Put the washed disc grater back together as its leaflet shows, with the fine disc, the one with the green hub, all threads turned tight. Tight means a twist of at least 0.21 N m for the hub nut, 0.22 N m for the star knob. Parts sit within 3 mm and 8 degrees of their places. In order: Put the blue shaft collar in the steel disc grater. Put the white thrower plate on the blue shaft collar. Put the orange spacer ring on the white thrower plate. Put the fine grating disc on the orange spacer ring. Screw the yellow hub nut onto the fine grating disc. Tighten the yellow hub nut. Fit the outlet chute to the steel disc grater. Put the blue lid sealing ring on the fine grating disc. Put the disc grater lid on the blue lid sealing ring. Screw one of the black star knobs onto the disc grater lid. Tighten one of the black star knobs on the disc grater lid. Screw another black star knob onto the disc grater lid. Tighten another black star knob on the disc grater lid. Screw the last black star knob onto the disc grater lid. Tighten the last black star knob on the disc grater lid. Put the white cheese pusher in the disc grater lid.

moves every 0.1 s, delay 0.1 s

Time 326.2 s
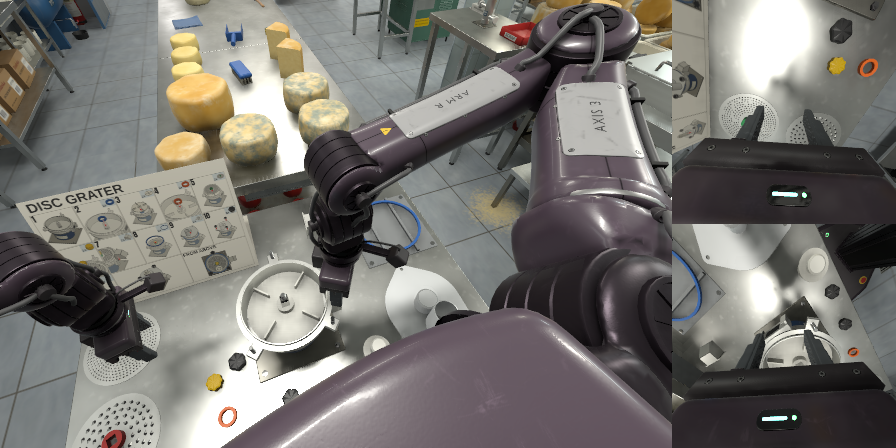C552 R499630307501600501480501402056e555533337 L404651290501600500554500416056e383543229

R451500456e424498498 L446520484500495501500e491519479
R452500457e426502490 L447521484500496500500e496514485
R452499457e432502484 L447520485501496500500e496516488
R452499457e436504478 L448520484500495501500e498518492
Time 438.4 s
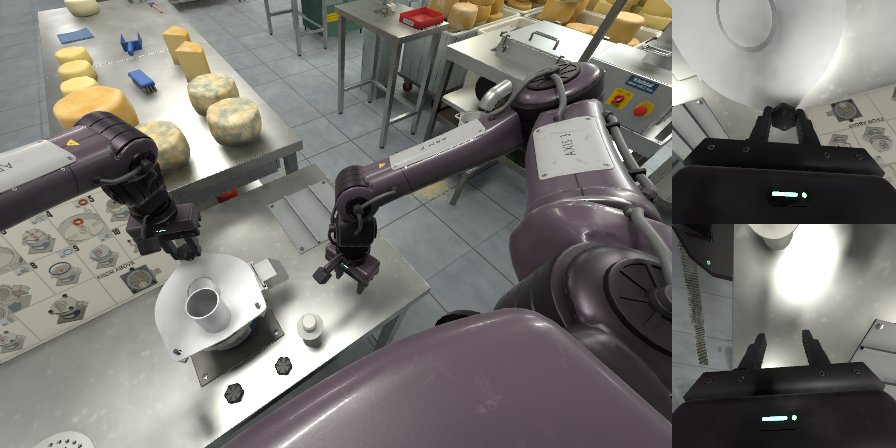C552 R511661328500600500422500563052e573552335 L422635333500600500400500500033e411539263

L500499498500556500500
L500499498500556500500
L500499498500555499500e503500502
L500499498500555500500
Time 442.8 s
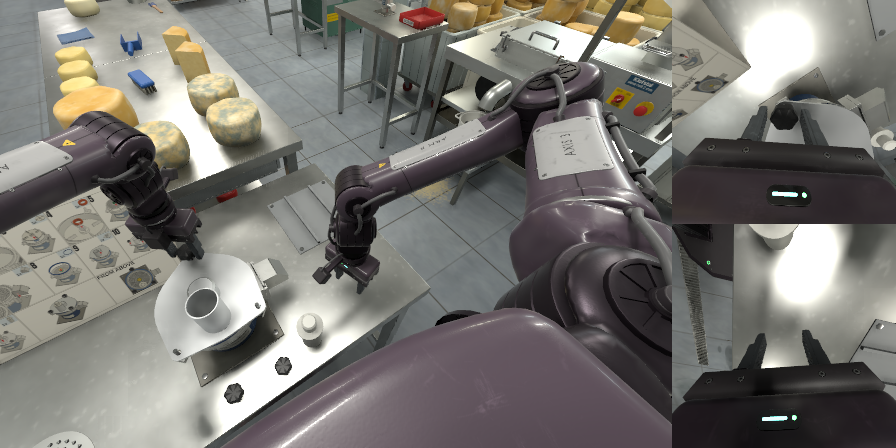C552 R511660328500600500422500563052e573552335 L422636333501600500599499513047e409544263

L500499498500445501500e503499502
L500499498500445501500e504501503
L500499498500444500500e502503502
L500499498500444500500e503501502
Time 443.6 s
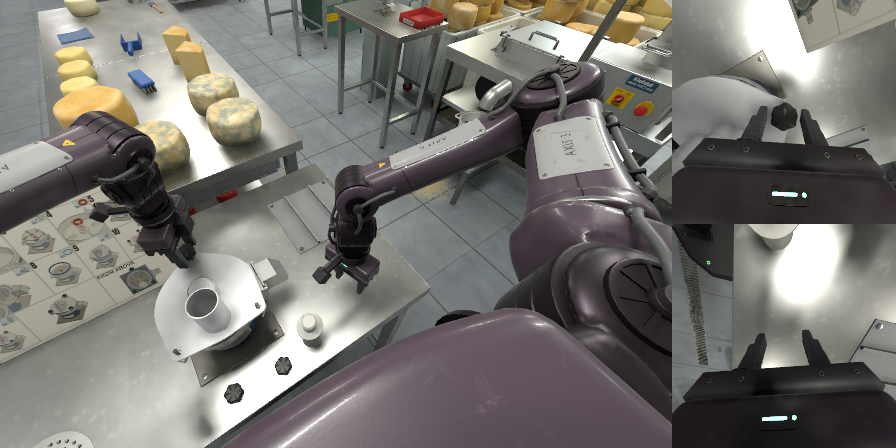C552 R510661328500600500422500563052e573552335 L422636333500600500475500597047e409544263

L500499498500445500500e503500502
L500499498500444500500e503500502
L500499498500444500500e504500503
L500499498500444500500e503505503
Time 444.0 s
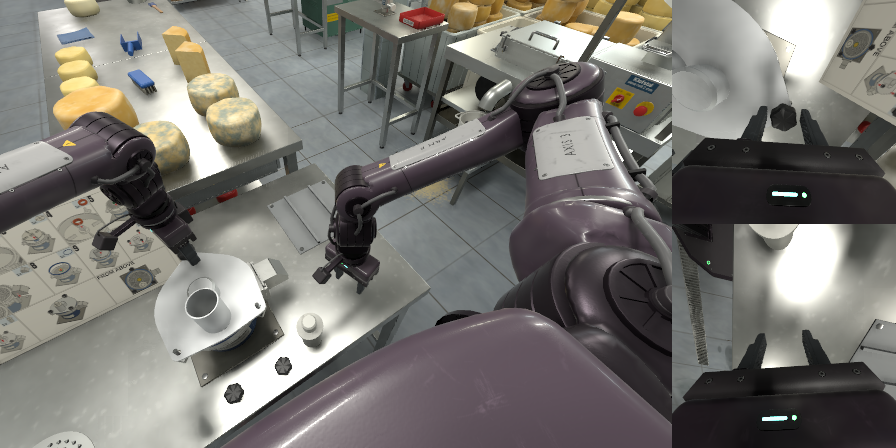C552 R511660328500600500422500563052e573552335 L422636333500600500411500546047e409543263

L500499499500444500500e502504502
L500500498500444500500e504502503
L500499498500445500500e504502503
L500499498500448500460
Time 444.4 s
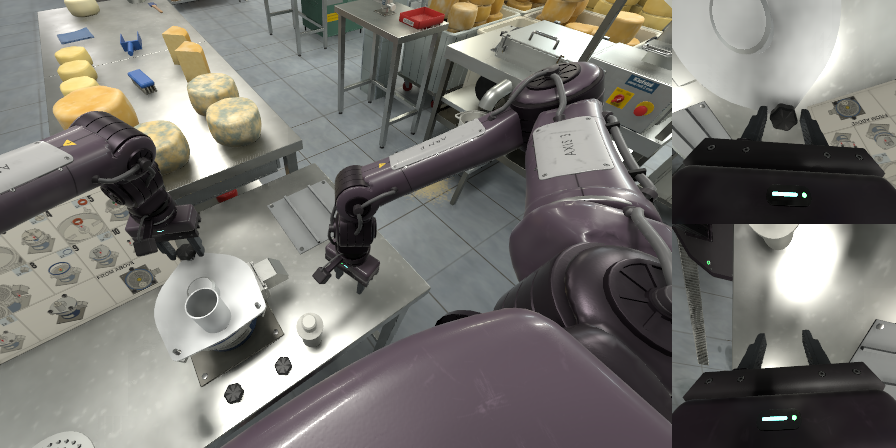C552 R511660328500600500422500563052e573552335 L422635333500600500404500474047e409543263

L500499498500467500460
L500500497500489500460
L499499498
hold
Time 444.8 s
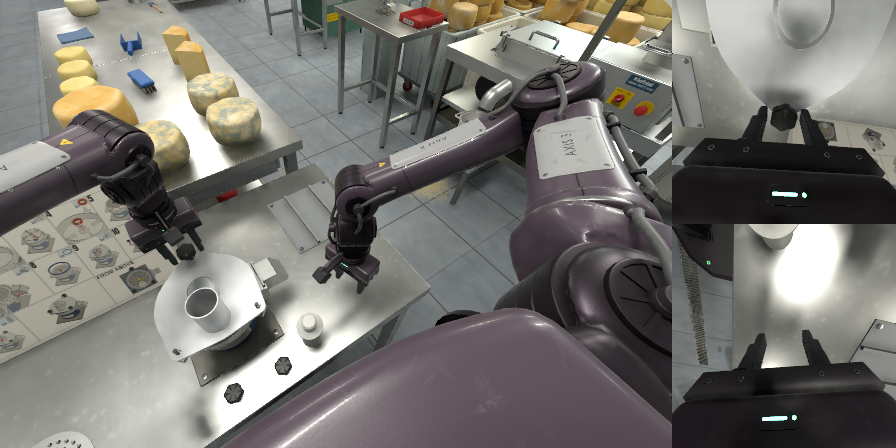C552 R511660328500600500422500563052e573552335 L422635333500600500421500439034e408545263

L499499498500500500467
hold
hold
L500499498500523500500e505494503
L500499498500547500500
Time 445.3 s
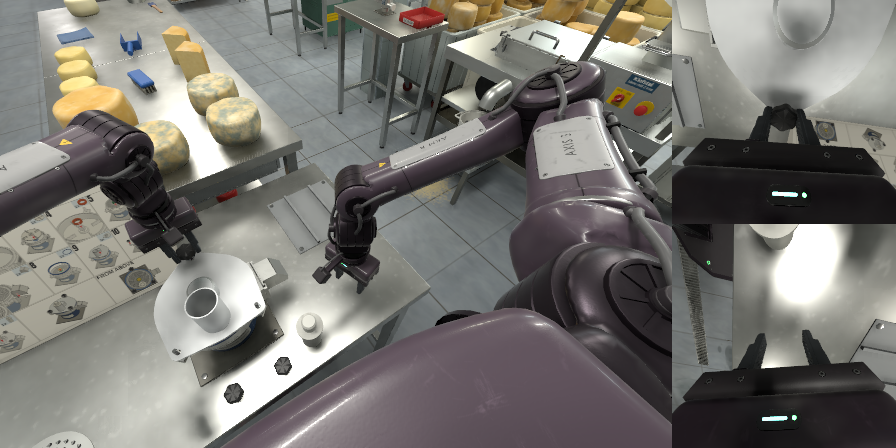C552 R510660328500600500422500563052e573552335 L422635333500600500413500450033e409544263

L500499498500555500500
L500499498500556500500e508486503
L500499498500556500500
L500499498500556500500
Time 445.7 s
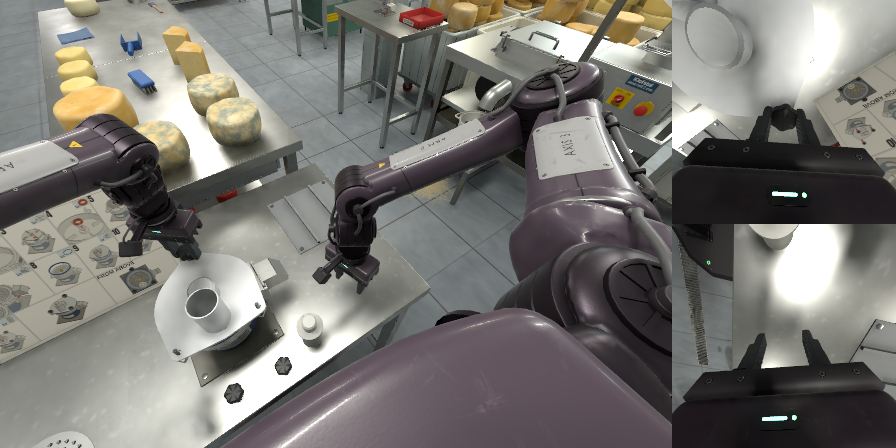C552 R510660328500600500422500563052e573552335 L422636333500600500405500531033e411538263

L500499498500556500500
L500499498500556499500
L500499498500555499500e504498502
L500499498500555500500e501505502
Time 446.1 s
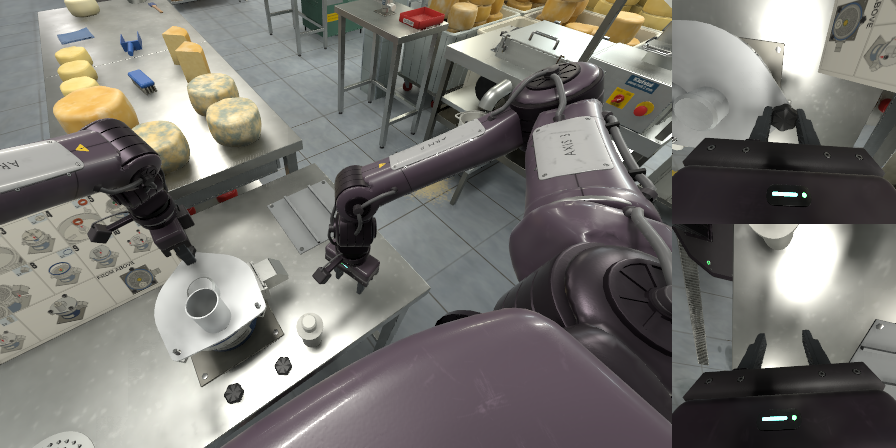C552 R510660328500600500422500563052e573552335 L422636333500600500460500592033e413534264

L500499498500556500500e500507502
L500499498500556500500
L500499498500556500500e504501503
L500499498500556500500e502503502
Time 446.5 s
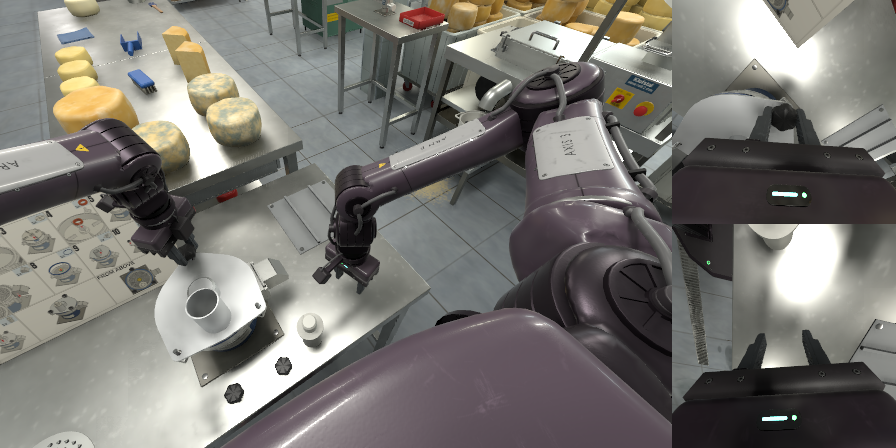C552 R511660328500600500422500563052e573552335 L422636333500600500543500591033e413534264

L500499498500556500500e501505502
L500499498500556500500e502505503
L500499498500556500500
L500499498500556500500e504501503
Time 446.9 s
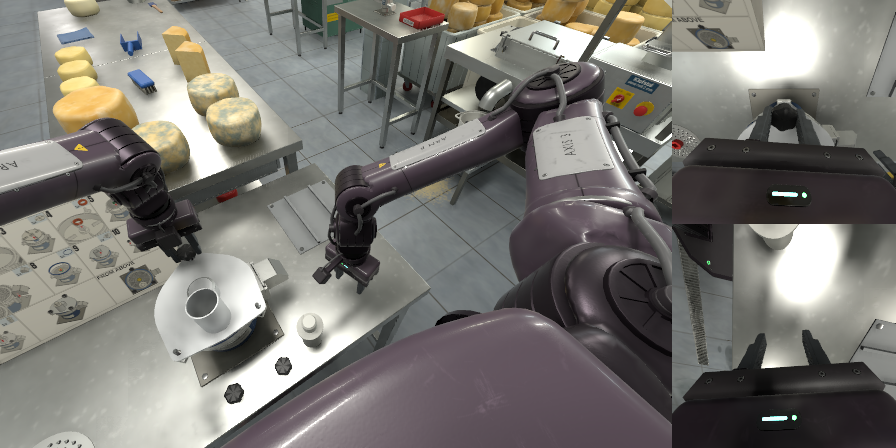C552 R511660328500600500422500563052e573552335 L422636333500600500596500528033e413534264

L500499498500556500500e502503502
L500499497500556500500e502503502
L500499497500556500500e502503502
L500499498500556500500e503503503
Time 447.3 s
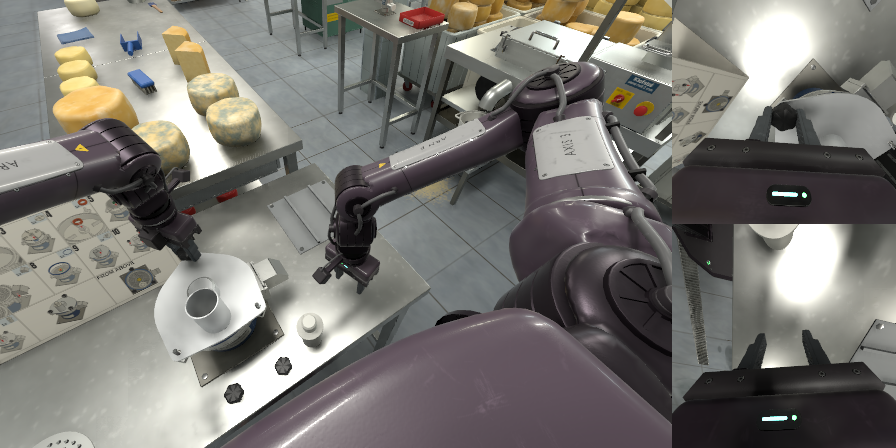C552 R511660328500600500422500563052e573552335 L422636333500600500585500447033e413534263

L499499498500556500500e503502503
L499499498500555500500e505501504
L499499498500555500500
L499499498500552500514
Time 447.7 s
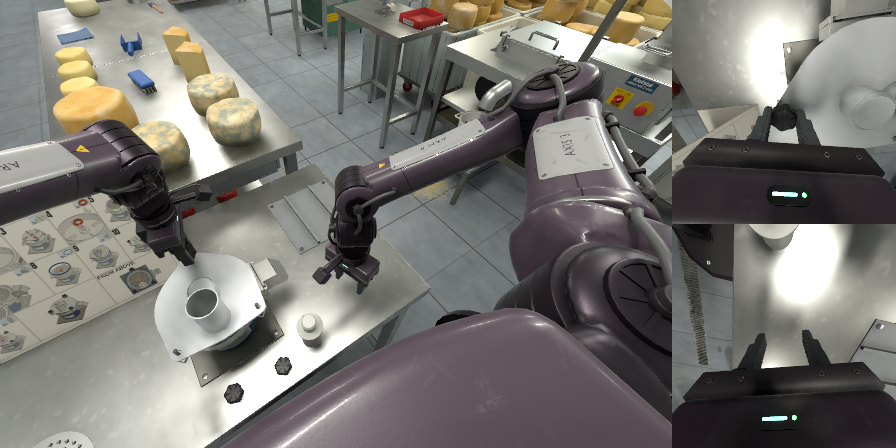C552 R510660328500600500422500563052e573552335 L422636333500600500517500401033e413533264

L499499498500533500500
hold
hold
L500500498500500500500
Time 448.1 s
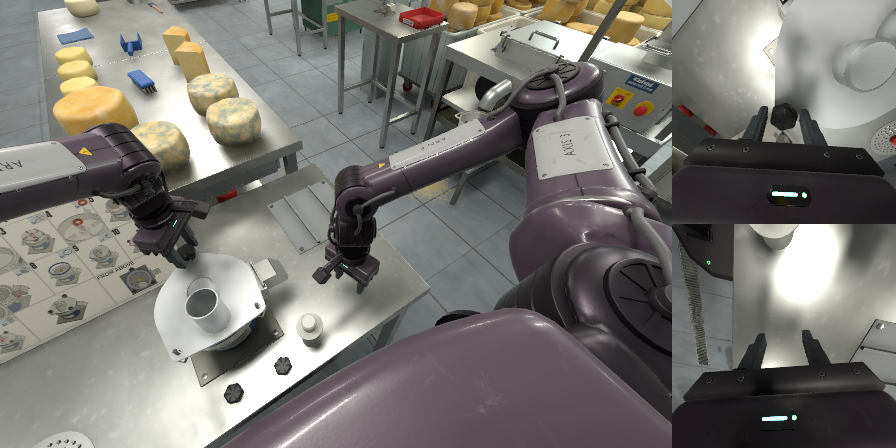C552 R510660328500600500422500563052e573552335 L422636333500600500488500401047e415531264

hold
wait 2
L500499498
L500499498500496500500
L500499498500476500500
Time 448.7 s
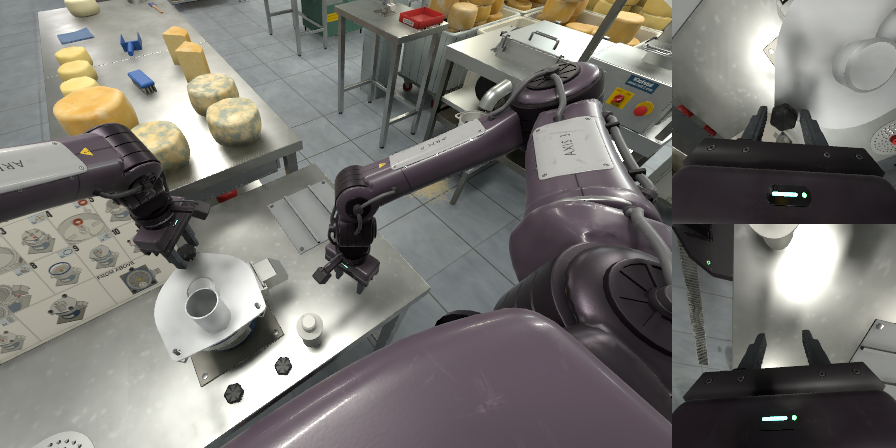C552 R510660328500600500422500563052e573552335 L422636333500600500488500401047e415531264

L500499499500455500500
L499499498500446500500
L500500498500445500500
L500500498500445500500
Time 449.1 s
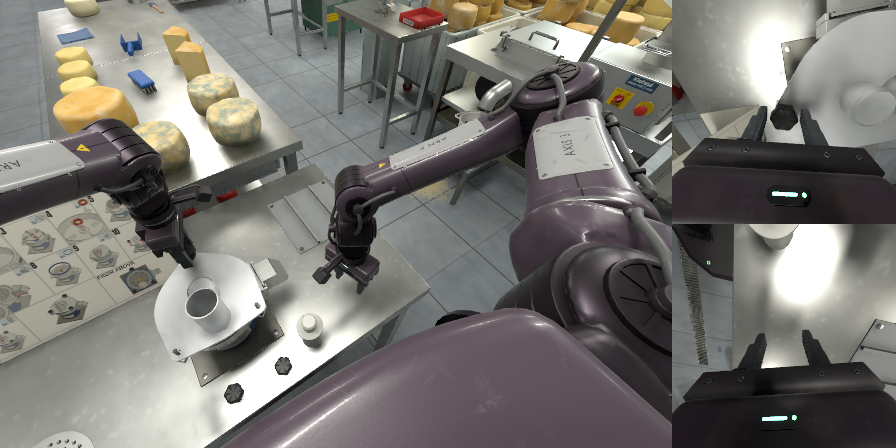C552 R510660328500600500422500563052e573552335 L422636333500600500552500414047e412537263

L500499498500444500500
L499499498500444500500
L500500498500445500500
L500499498500445501500e501508502
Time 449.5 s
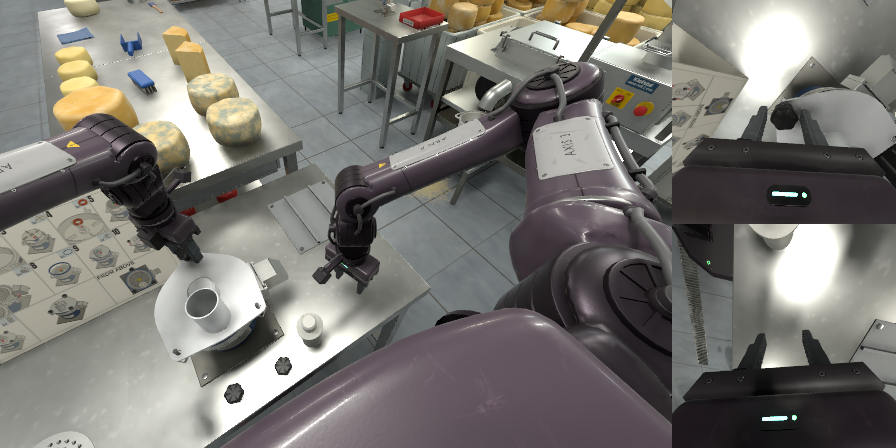C552 R510660328500600500422500563052e573552335 L422636333501600500598499482047e409543263

L500499498500444501500e502504502
L500499498500444500500e503501502
L500500498500444500500e503500502
L500499499500445500500e504501503
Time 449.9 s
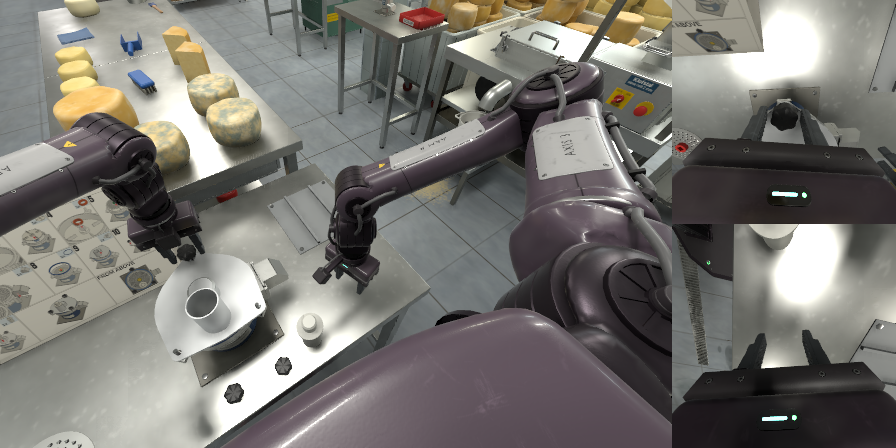C552 R511660328500600500422500563052e573552335 L422636333500600500579500561047e409543263

L500499498500444500500e502503502
L500500498500444500500e504501503
L500500498500444500500
L500499498500445500500e502504502
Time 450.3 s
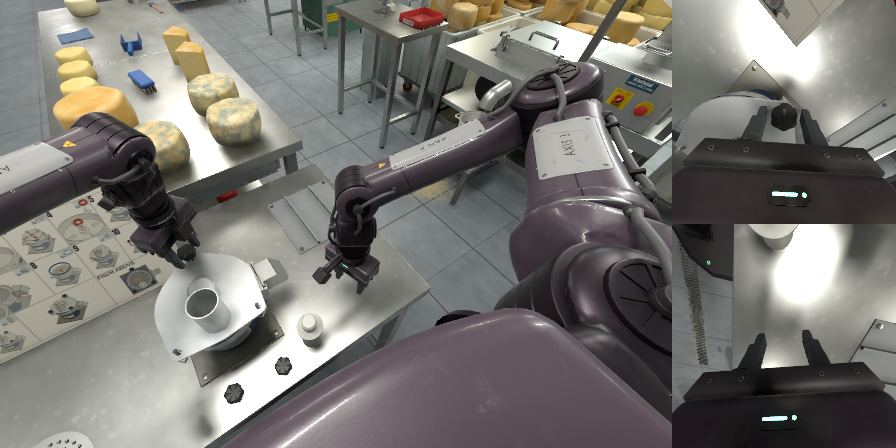C552 R511660328500600500422500563052e573552335 L422636333500600500506500600047e409544263

L499499498500444500500e503498502
L500499499500444500500e503498502
L500499498500444500500e504501503
L500499498500444500500e504501503
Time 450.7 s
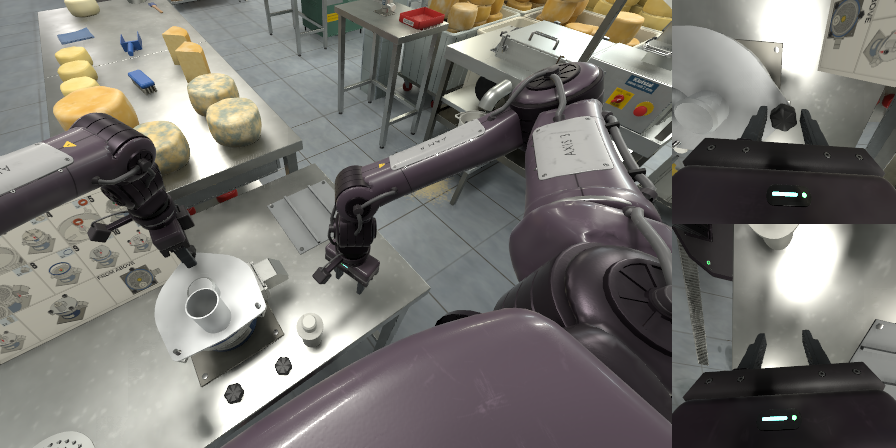C552 R511661328500600500422500563052e573552335 L422636333500600500430500571047e409543263

L500499498500444500500e503500502
L500499498500445500500e502504502
L500499498500445500500e502504502
L500500498500444500500
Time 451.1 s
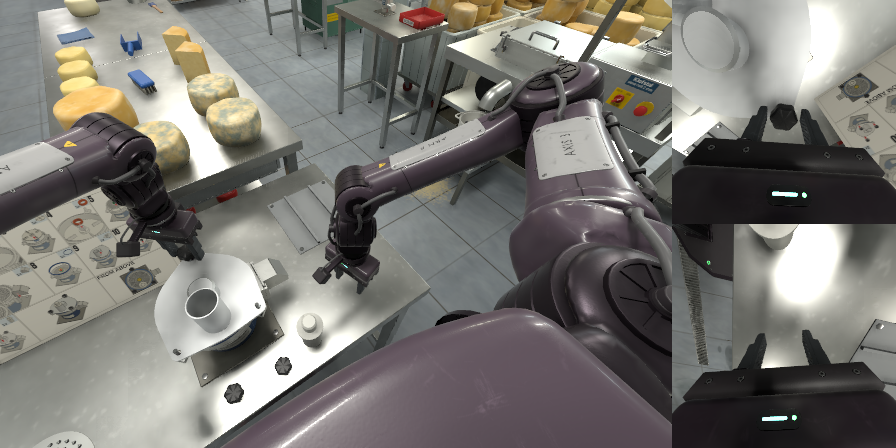C552 R510661328500600500422500563052e573552335 L422636333500600500400500495047e409544263

L500500498500448500460e500509501
L499500498500467500460
L500499498500488500460
L500499498
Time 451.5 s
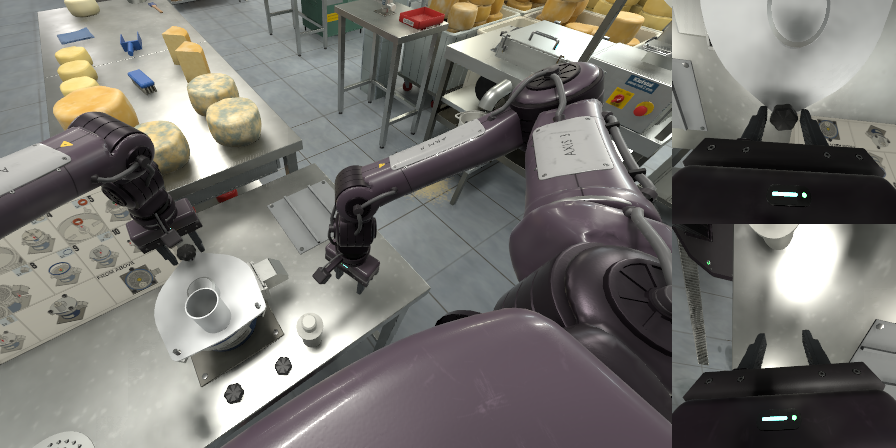C552 R511660328500600500422500563052e573552335 L422636333500600500421500438045e408546263

L500499498500501500462
hold
hold
hold
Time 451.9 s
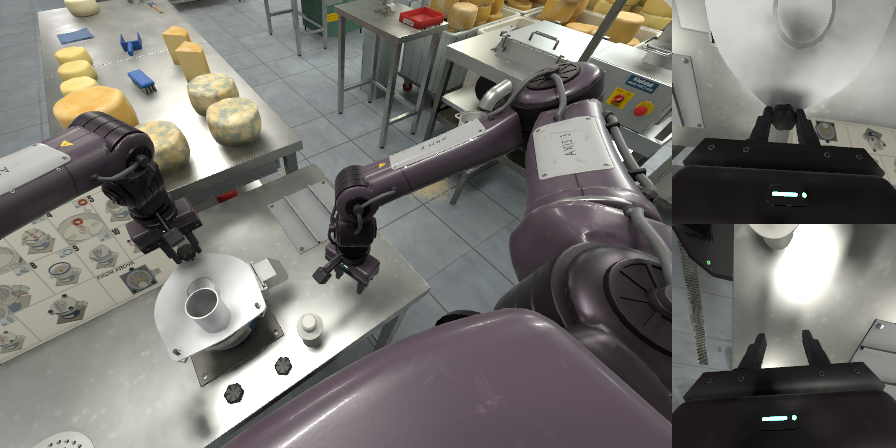C552 R511660328500600500422500563052e573552335 L422636333500600500421500439033e408546263

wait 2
L500499498500523500500
L500499498500547500500
L500499498500555500500e506489503
L500499498500555500500
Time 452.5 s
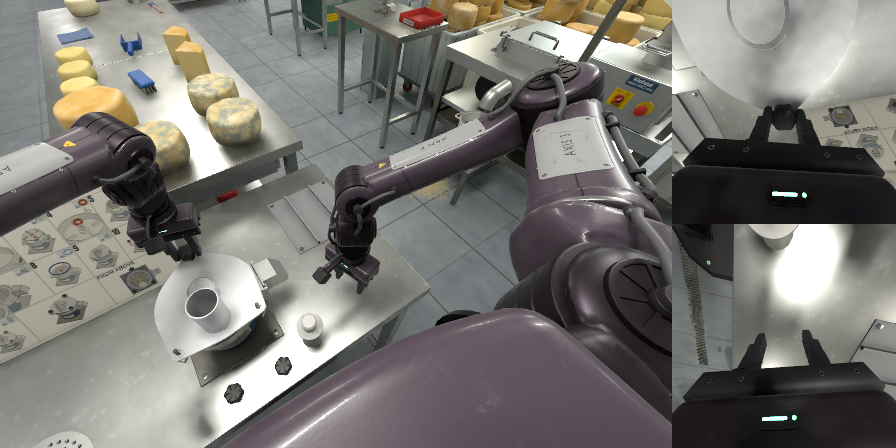C552 R510660328500600500422500563052e573552335 L422636333500600500401500489033e409543263

L500499498500556500500e508486503
L500499498500556500500
L500499498500555500500
L500499498500555500500
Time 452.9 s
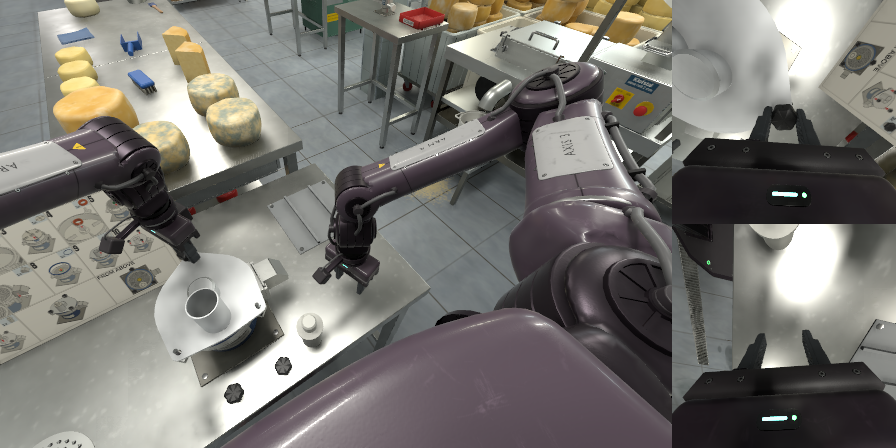C552 R510661328500600500422500563052e573552335 L422636333500600500426500567033e412537264

L500499498500556500500e506496503
L500499498500556500500e504501503
L500499498500555500500e503501502
L500499498500556500500e503503503
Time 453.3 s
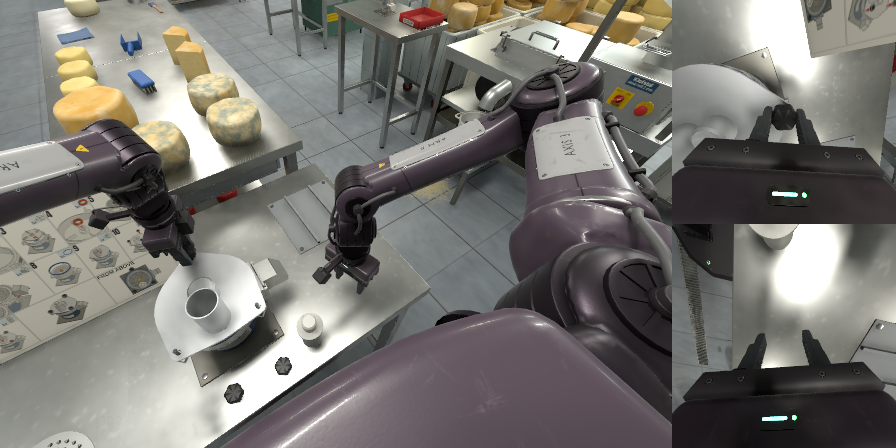C552 R511660328500600500422500563052e573552335 L422636333500600500501500600033e413535264

L500499498500556500500e502505503
L500499498500556500500
L500499498500555500500e505501504
L500499498500555500500e503503503
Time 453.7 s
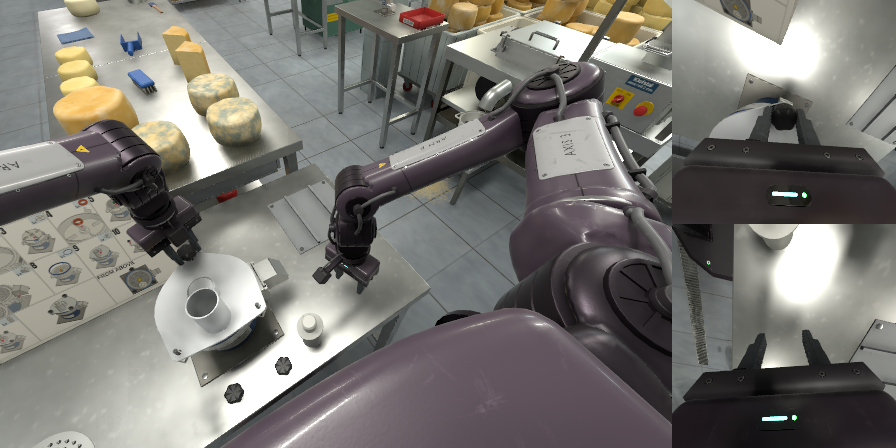C552 R511660328500600500422500563052e573552335 L422636333500600500575500566033e413534264

L500499498500556500500e503503503
L500499498500556500500e503503503
L500499498500556500500e503503503
L500499498500556500500e503503503
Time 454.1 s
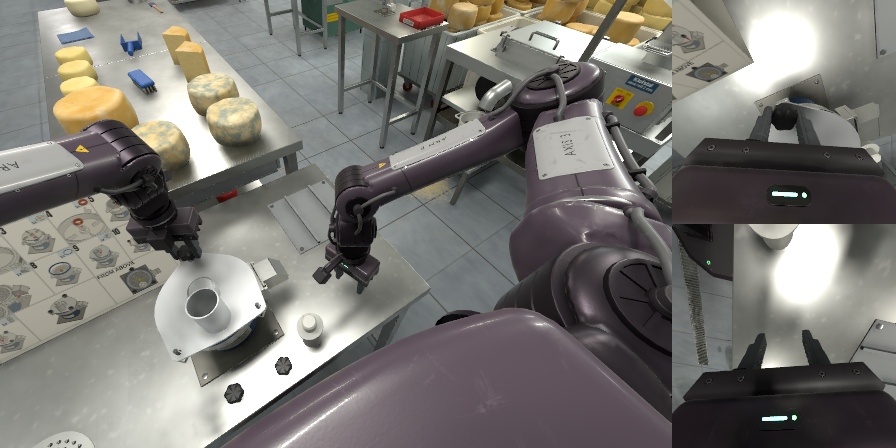C552 R511660328500600500422500563052e573552335 L422636333500600500599500488033e413535264

L500499498500556500500e503503503
L500499498500552500500e503503503
L500499498500532500500
L500499498500512500500
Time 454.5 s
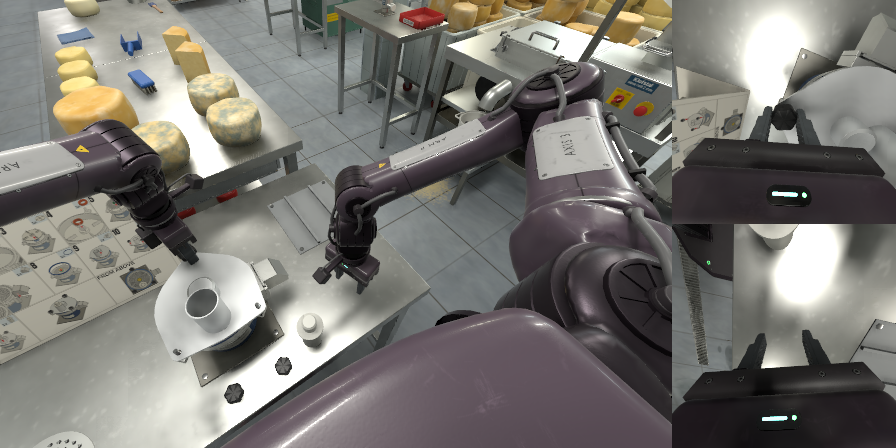C552 R511660328500600500422500563052e573552335 L422636333500600500569500428033e413535264

hold
hold
hold
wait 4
L501499498500520500500e502503502
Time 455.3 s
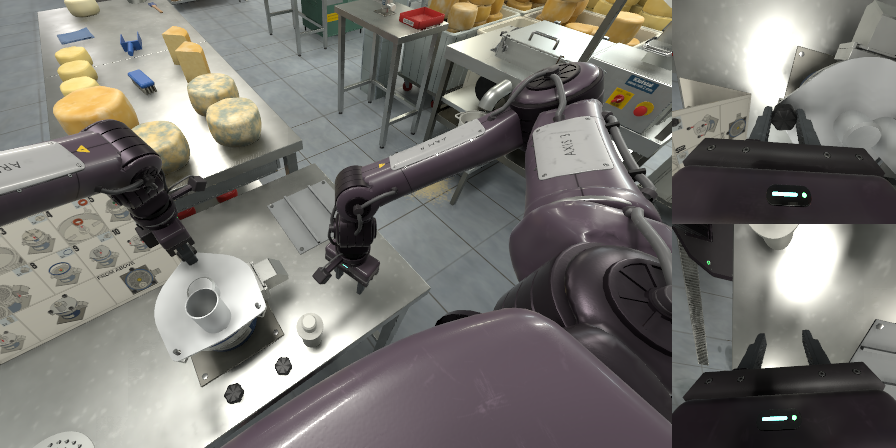C552 R511660328500600500422500563052e573552335 L422636333500600500567500426033e413535264

L501499498500536500500
L501499498500527500500
hold
hold
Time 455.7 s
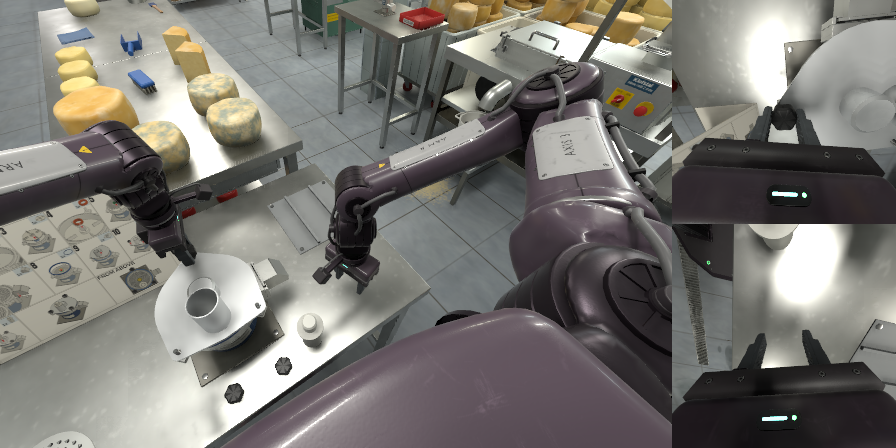C552 R511661328500600500422500563052e573552335 L422636333500600500539500408033e414534264

hold
L500499498500501500514
hold
L500499498500501500500
hold
L500499498
